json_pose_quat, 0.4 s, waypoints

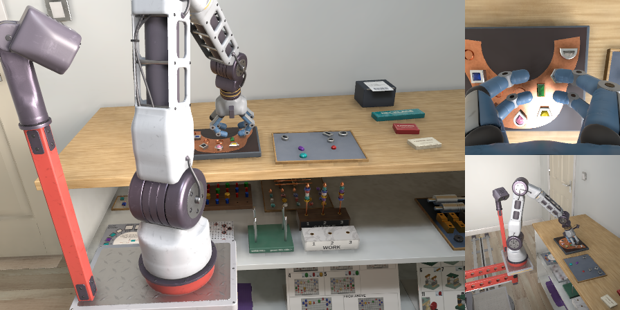R 757 -132 43, 35 1 -94, 2 -100 0, 33, tips 18 -25 131, 18 24 130, -18 23 131, -18 -24 131. Base. Camera -352 -149 518, 89 2 -45, -1 -100 -5
{"arm": {"position": [0.757, -0.132, 0.043], "rotation": [0.002, -0.984, -0.008, -0.177], "gripper": 0.033, "thumb": [0.018, -0.025, 0.131], "index": [0.018, 0.024, 0.130], "middle": [-0.018, 0.023, 0.131], "ring": [-0.018, -0.024, 0.131]}, "base": [0.000, 0.000, 0.000]}

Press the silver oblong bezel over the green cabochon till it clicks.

{"arm": {"position": [0.775, -0.284, 0.062], "rotation": [0.028, -0.972, -0.160, -0.173], "gripper": 0.032, "thumb": [0.018, -0.024, 0.130], "index": [0.018, 0.024, 0.131], "middle": [-0.018, 0.024, 0.131], "ring": [-0.018, -0.024, 0.130]}}
